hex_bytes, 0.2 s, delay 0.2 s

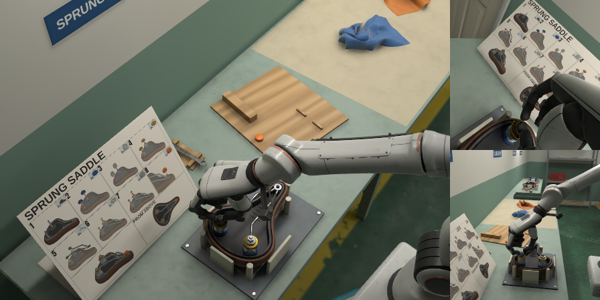R -18 1139 718, -3 100 1, -96 -3 27, 6, tips 19 47 155, 32 85 157, 9 63 106, -14 58 94, -30 56 85. Base. Camera 1256, 0 77 63, 100 1 0

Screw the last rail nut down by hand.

800800800800800800FFF8358307F37DA7C57F5800800800800800800800800800800800800
